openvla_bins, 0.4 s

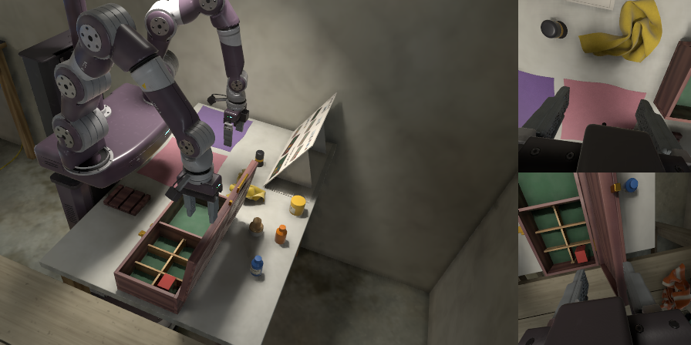R -142 101 974, -3 77 64, 94 25 -25, 50. L -93 -137 1435, -10 75 65, -36 59 -73, 94. Base. Camera 1060, 11 -75 -66

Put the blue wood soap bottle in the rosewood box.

191 134 138 126 132 124 136 128 128 128 128 128 128 255 128 128 128
